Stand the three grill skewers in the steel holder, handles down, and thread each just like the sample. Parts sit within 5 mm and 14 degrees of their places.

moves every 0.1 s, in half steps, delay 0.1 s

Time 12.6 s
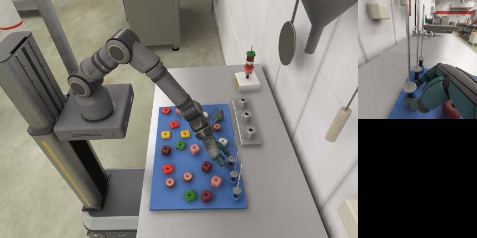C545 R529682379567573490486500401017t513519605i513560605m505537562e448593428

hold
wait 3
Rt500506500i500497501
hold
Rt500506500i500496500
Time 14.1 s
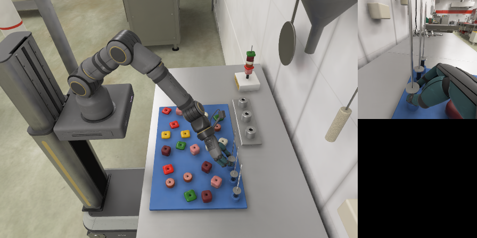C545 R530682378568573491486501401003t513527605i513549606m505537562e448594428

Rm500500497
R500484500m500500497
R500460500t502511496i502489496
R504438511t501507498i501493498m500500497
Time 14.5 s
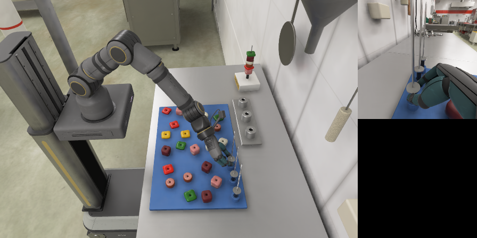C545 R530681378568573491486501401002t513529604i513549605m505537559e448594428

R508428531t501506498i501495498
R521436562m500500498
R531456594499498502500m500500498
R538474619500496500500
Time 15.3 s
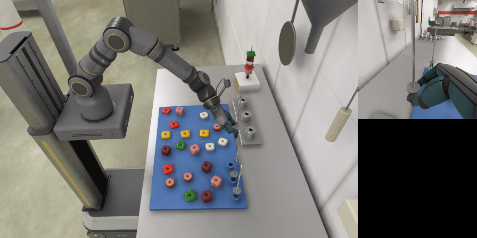C545 R538667405568573492488500401002t513529604i513550605m505537555e445587437

R541494631500488500500
R541498631502486501500
R542500630500484500500
R542502630500482500500i501493498
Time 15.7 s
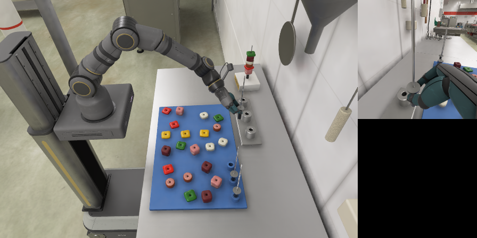C545 R546666428568573497495500400002t513529604i513550605m505537555e448591444

R541502631500480500500
R537504620500480500500
R531504602501482498500t501506499i500494499
R523502569501488498500
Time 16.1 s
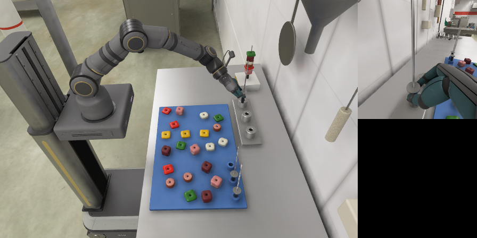C545 R553666451568573504506500400002t513529604i513550605m505537554e453597451

R513500537i501494498
hold
R500500500500498500500
Rt501506498
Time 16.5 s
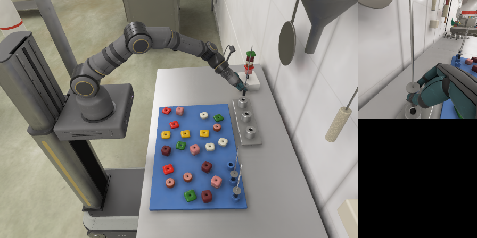C545 R556667461568573508511500401002t513529605i513550605m505537554e454600454

hold
R500504497
R501514498501500498500
R501522498
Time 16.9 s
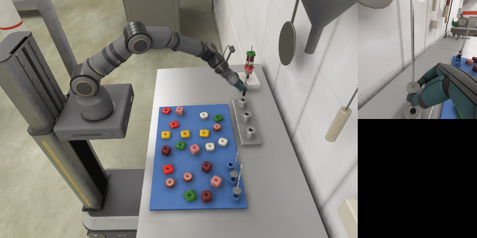C545 R556667461568573508512500401002t513529604i513550605m505537554e454600454

R501526498503500500500
R501524498
R500524497
R498526499
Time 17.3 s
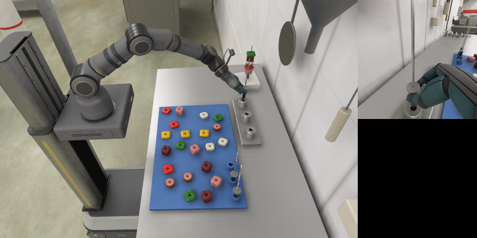C545 R556671461568573509512501401002t513529604i513550605m505537554e455602454

R498530499
R500534500
R501536498
R501532498
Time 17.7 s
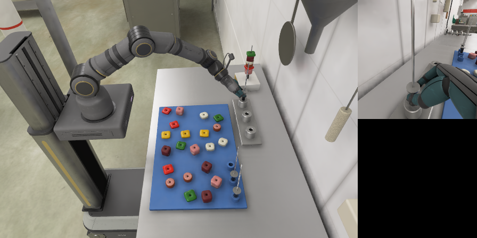C545 R556676461568573509512501401002t513529604i513550605m505537554e457604455

R500524497
R498514499
hold
hold
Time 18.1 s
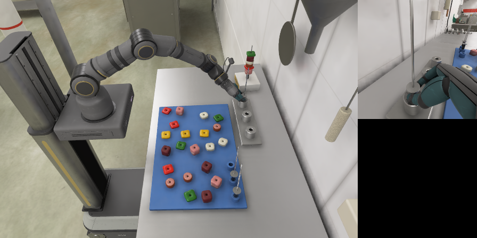C545 R556681461568573509512501401002t513529604i513550605m505537554e458607456

Rt501507498
Rt501508497i501492498
Rt500510497i501491497m500501499
Rt500505499i500495499
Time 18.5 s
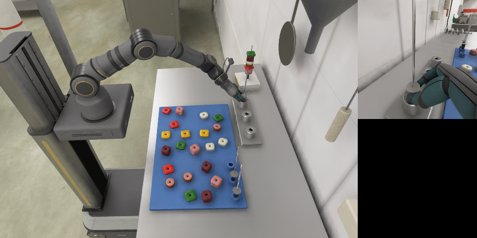C545 R556681461568573509512501401002t514529604i514550605m505537554e458607456

R500500497t500499500i500500499m500499500
Ri500501500m500499501
Rt500498500i500502500
Rt500498500i500503500
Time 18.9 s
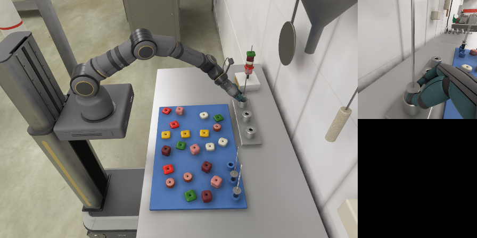C545 R556681461568573509512501401004t514527605i513550605m506537554e458607456

Rt500497500i500504500
Rt500492500i500510500m500500502
R498498499t499491500i499511500m500498503
R484498497t499492500i499510500m500500505
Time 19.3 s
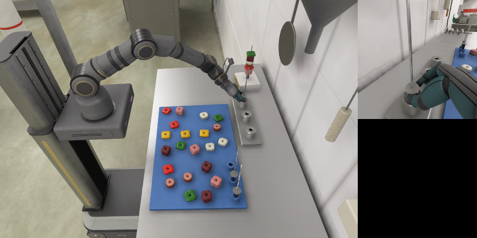C545 R556681461568573509512501401009t514524604i514554605m506537555e458607456

R460496492t499497500i499503500m500500505
R438494471500504500500t499500500i500499500m500501504
R430490441500508500500i500497500m500500503
R438490409500514500500
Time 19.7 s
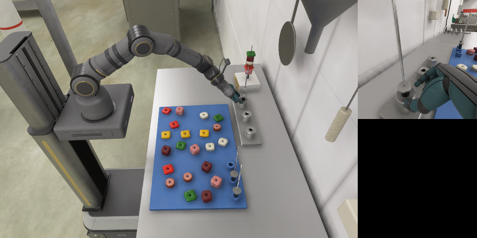C545 R550681459568573509512501401019t513517605i513562605m506536561e455602455

R449490386500516500500t500501500
R457492377499518502500
R459492371499516502500
R461492373499516502500
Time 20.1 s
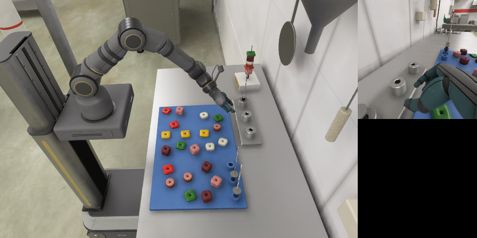C545 R540679441569573503503501400017t513518605i513560605m506536562e451594449

R459492371499514502500
R461492373499512502500
R461492373500512500500
R462492371500510500500
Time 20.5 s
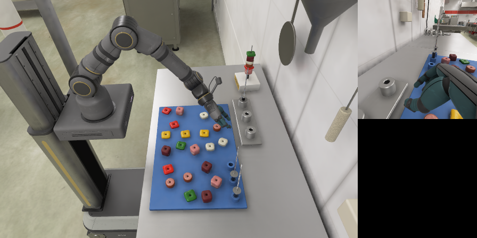C545 R534678419568573497495501400017t513519605i513560605m506536562e447589443

R461492373500510500500
R462492371500508500500
R459492371500506500500
R462492371500504500500
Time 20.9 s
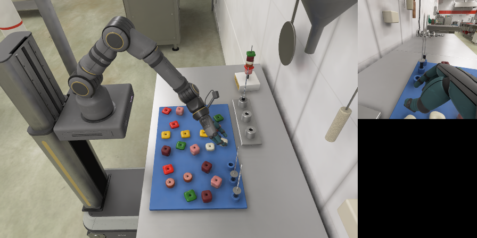C545 R527677396568573493489501401017t513519605i513560605m506536562e444587436

R461490373499504502500
R463492382
R469494400
R478496429
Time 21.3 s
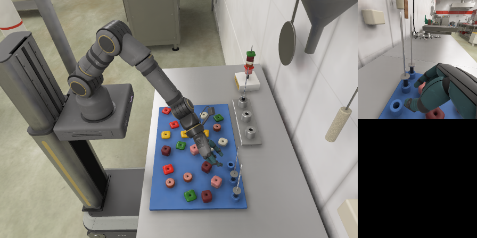C545 R520675374567573491486500401017t513519605i513560605m506536562e442586429

R490498463
R496498486
hold
hold
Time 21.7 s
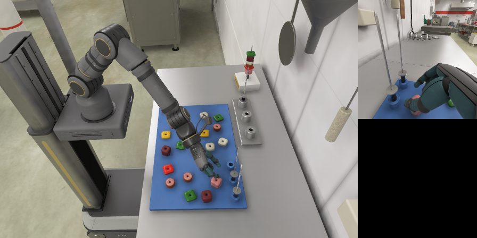C545 R517675365567573491486500401017t513519605i513560605m506536562e441587425

hold
R517514499
R534528497501502498500
R549536494
R555534494
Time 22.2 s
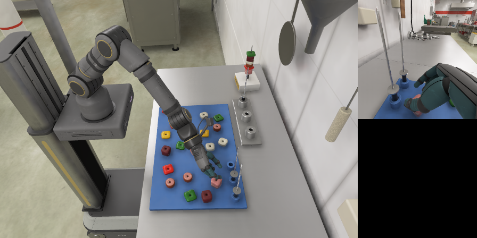C545 R520677365567573491486500401017t513519605i513560605m506536562e443589425

R550524493
R542516494
R527506496
hold
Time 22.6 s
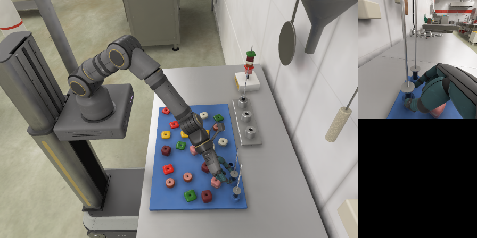C545 R528682363568573490485501401017t513519605i513560605m506536562e449596424

R504498498
hold
hold
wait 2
Rt500505500i500496500
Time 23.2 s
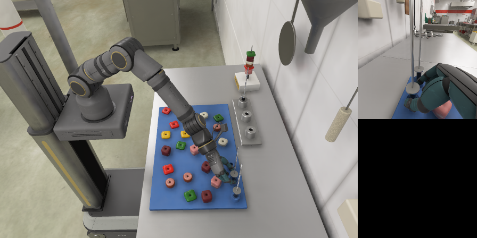C545 R530682363568573490485501401017t513519605i513560605m506536562e450598424

hold
Rt500505500
Rt500504500i500496500
Rt500504500i500496500
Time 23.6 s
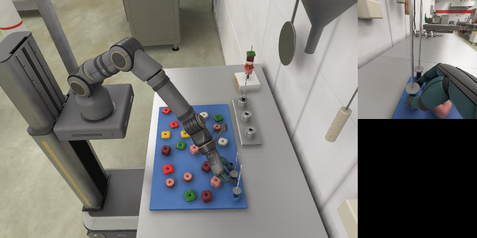C545 R530682363568573490485501401010t513523605i513556605m506536562e450598424

Rt500504500
Rt500504500i500496500
Rt500505500i500496500
Rt500505500
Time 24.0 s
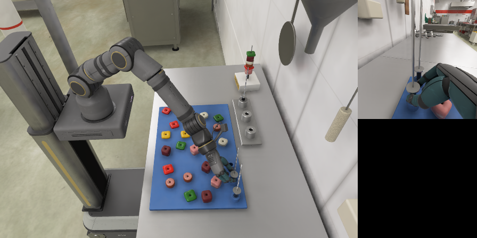C545 R530682363568573490485501401004t513528605i513552605m506536562e450598424

Rt500501500i500499500
R500500500t500505498i501495498
Rt501510496i502490497m500500498
Rt501514494i502487495m500500497
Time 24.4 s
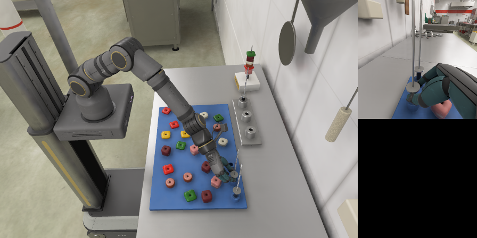C545 R530682363568573490485501401002t513529605i513551605m506536562e450598424

Rt501513495
R500486500t500511497i501490497m500500497
R500464500t500506498i501494498m500500497
R504442508t500505499i501495499
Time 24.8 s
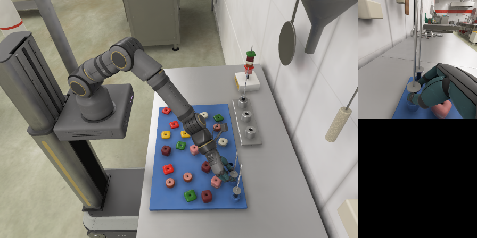C545 R530681363568573490485501401001t513530604i513550605m506536559e450597424

R508430522m500500497
R516440550
R528460581m500501498
R537482608500498500500
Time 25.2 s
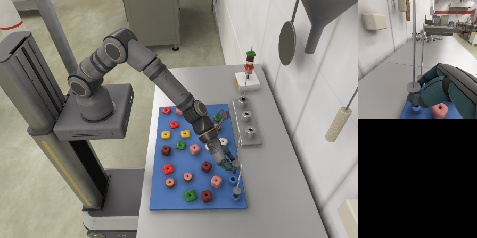C545 R532670368568573490485501401002t513529604i513550605m506536556e446592427

R543492620
R543496623500498500500
R543496623500498500500
R543496623500496500500
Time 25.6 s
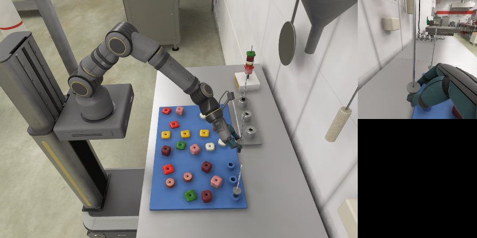C545 R539668389568573491486501401002t513529604i513550605m506537555e447590434

R541494621500496500500
R541494621500494500500
R543494623500494500500
R541496621500494500500t502506498
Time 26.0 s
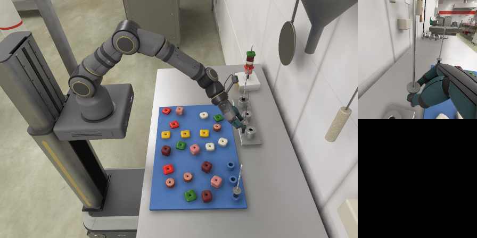C545 R546668411568573493489500401002t513529604i513550605m506537555e449592440

R541496621500494500500
R539496612500494500500
R533496594500494500500
R522496563
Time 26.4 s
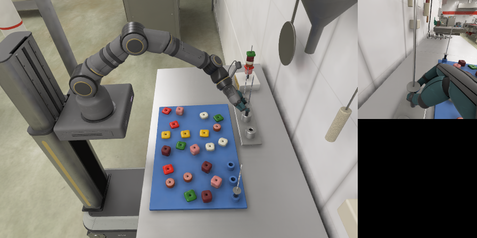C545 R553667432568573495492500400002t514529604i513550605m506537555e453597447

R511498533
hold
hold
hold
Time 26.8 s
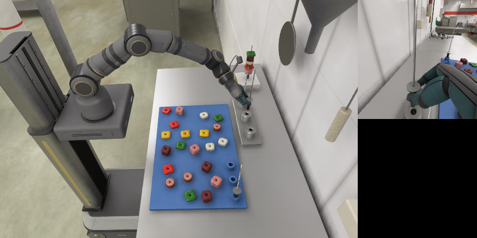C545 R556667438568573496494500400002t514529604i513550605m506537555e455600450

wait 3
R500498497
hold
hold
R500510497499500502500
R500520500496500505500
R500526500
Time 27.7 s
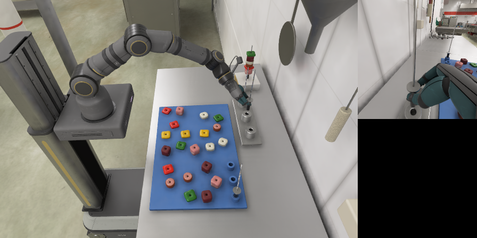C545 R556668438568573495494500400002t514529604i513550605m506537555e455600450

R500524500497500503500
R501524498
R501524498
R501528498
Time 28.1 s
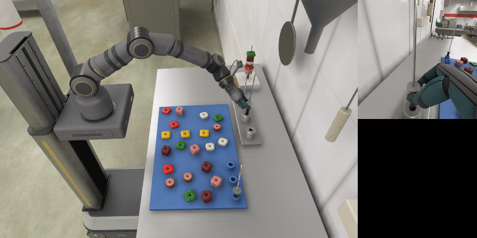C545 R556672438567574494494498400002t514529604i513550605m506537555e456603451

R498534499
R498536499
R498534499
R500528497
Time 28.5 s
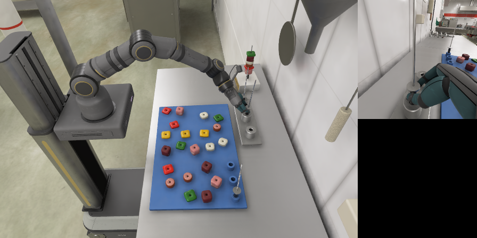C545 R556678438567574494494498400002t514529604i513550605m506537555e458606451

R500520497
Rt499507498
Rt500509498i501494498m500500499
Rt499510497i501492497
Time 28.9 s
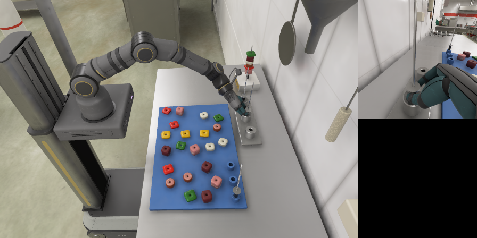C545 R556681438567574494494498400002t514528604i514549605m506537555e459608452

Rt499511497i501491497
Rt499513496i501490496m500500499
Rt499510497i501492497
Rt500503499i501497499
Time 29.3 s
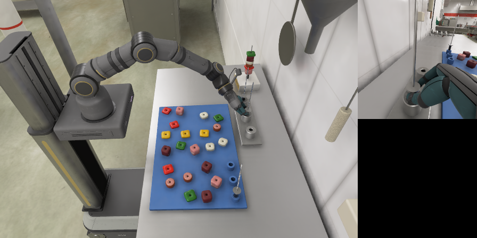C545 R556681438567574494494498400002t515529605i513549605m506537554e459608452

R501500498t500499500i500501500m500500501
Rt500498500i500501500
Rt500498500i500502500
Rt500497500i500503500
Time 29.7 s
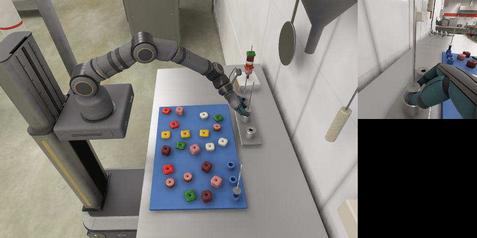C545 R556681438567574494494498400004t515527605i513550605m506537554e459608452

Rt499494500i500506500m500500501
R498500499t498490500i499508500m500500502
R493498499t497490499m500498504
R473498498t497491499m500499506
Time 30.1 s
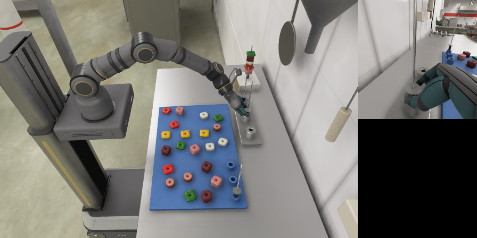C545 R556681438567574494494498400014t514521605i513557605m506537556e459608452

R451494493t499499500
R435494469m499501504
R433492440500502500500m499500502
R441492408503504500500t500502500m500500501
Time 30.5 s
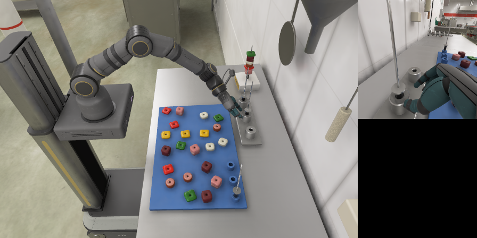C545 R547681435567574494494498400018t513517604i513559605m505536561e456602451

R451490391503506500500m500500501
R457490380503506500500
R461492378500506500500
R460492377500506500500
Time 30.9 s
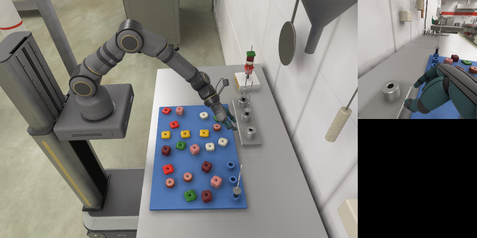C545 R539679417567574493491499400017t513518604i513560605m505536562e451594445

R461492378
R460492377501504498500
R460492377501504498500
R460492380
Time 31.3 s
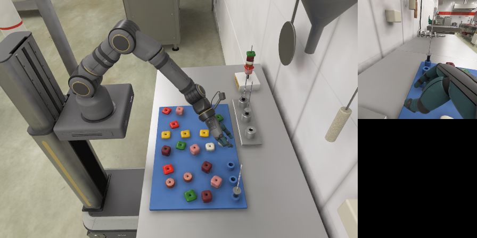C545 R532678395567573492488500401017t513518604i513560605m505536562e448590439

R460492380
R461492378500502500500
R460490377
R461492378
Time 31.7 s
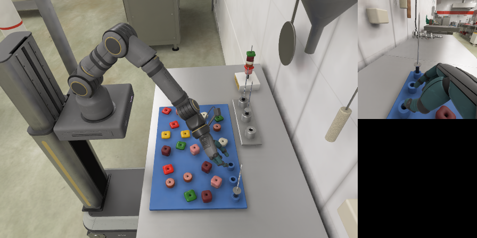C545 R525676374567573491487500401017t513518604i513560605m505536562e445589431

R462492381500502500500
R466494398
R473494420
R483494452
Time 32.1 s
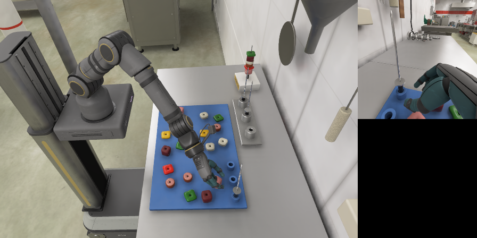C545 R519675354567573491486500401017t513518604i513560605m505536562e444591423

hold
hold
hold
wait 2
R502500501
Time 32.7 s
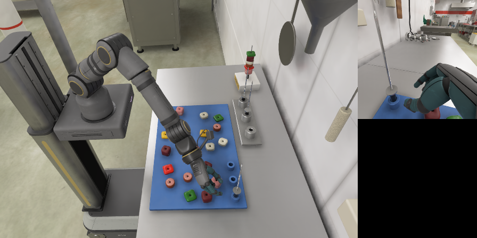C545 R517675350567573491486500401017t513518604i513560605m505536562e443591420

R503502503
hold
R502500501
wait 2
R515514497
R532528496
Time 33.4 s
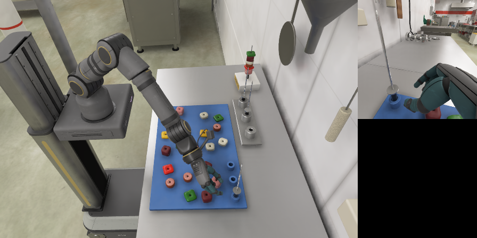C545 R518675350567573491486500401017t513518604i513560605m505536562e443592420

R548536493500502497500
R552532491
R549522492
R542514494500500500500
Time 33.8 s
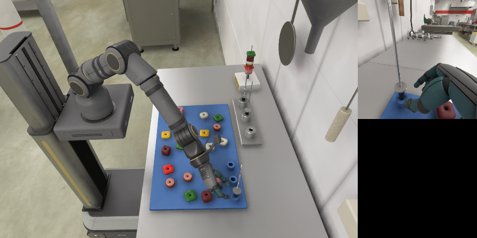C545 R524680349568573490485500401017t513518604i513560605m505536562e448598420

R528506498
hold
hold
hold
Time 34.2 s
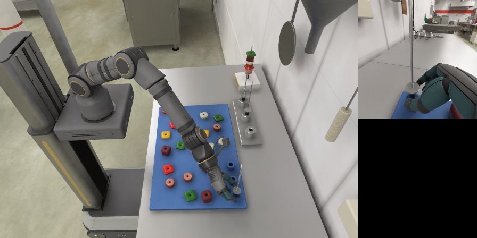C545 R530682348568573490486500401017t513518604i513560605m505536562e453604421

hold
hold
hold
R498498499
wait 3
Rt500502500i500498500
Rt500504500i500496500
Rt500504500
Rt500504500i500496500
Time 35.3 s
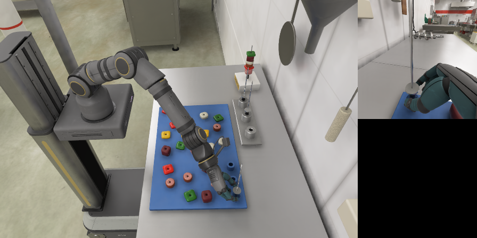C545 R530682348568573490485500401015t513520604i513558605m505536562e453604421

Rt500504500i500496500
Rt500504500i500496500
Ri500496500
Rt500504500i501496500
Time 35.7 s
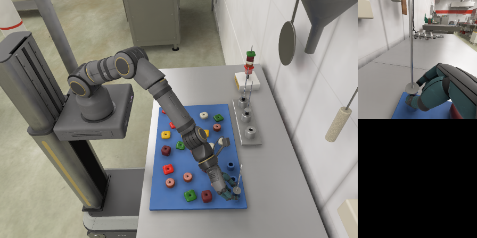C545 R530682348568573490485500401008t513524604i513554605m505536562e453604421

Rt500504500i501496500
Ri501496500
Rt499500500i500498500
Rt500505498i500495498m500500499
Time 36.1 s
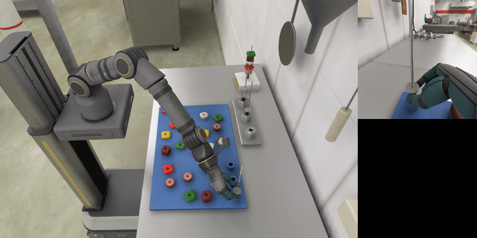C545 R530682348568573490485500401004t513527605i514550606m505536562e453604421

Rt501510497i501491497m500500497
Rt501514495i502488495
R500496500m500500497
R500474500i502488496m500500497
